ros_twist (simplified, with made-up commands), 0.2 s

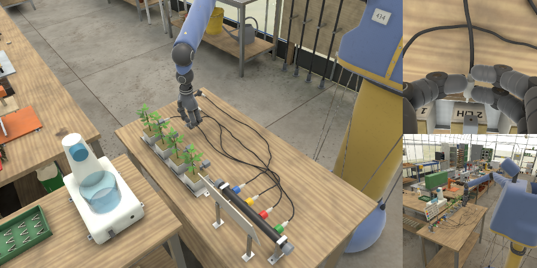R 760 -491 941, 3 0 -100, -6 100 0, 3, tips 0 -14 158, 15 10 159, -15 12 160. Base. Camera 1276 453 1849, -38 -63 -67, -81 58 -8

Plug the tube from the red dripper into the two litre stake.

twist: {linear: {x: 0.101, y: 0.035, z: -0.032}, angular: {x: -0.01, y: 0.02, z: 0.11}}
gripper: {position: 0.000}
thumb: {thumb_x: 0.000, thumb_y: 0.000, thumb_z: 0.000}
index: {index_x: 0.000, index_y: 0.000, index_z: 0.000}
middle: {middle_x: 0.000, middle_y: 0.000, middle_z: 0.000}
cmd_vel: {linear: {x: -0.001, y: 0.000}, angular: {z: 0.00}}
